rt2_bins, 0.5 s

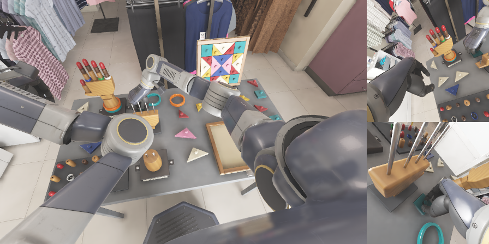R 611 -55 28, 0 1 -100, -4 100 1, 5, tips 15 30 125, 16 57 126, 6 44 74, -10 40 66, -22 39 59. L 543 193 262, 0 0 -100, -99 17 0, 13, tips 15 -27 124, 15 -67 125, 6 -43 75, -10 -40 66, -21 -39 60. Base. Head -25 55. Camera 99 -31 619, 51 -24 -82, -43 -90 0

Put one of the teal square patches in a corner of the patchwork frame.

0 128 127 143 128 128 128 255 129 140 125 129 123 125 128 128 124 128 128 125 129 128 125 128 128 128 128 128 128 218 128 128 128 128 128 128 128 128 128 128 128 128 128 128 128 128 128 128 128 128
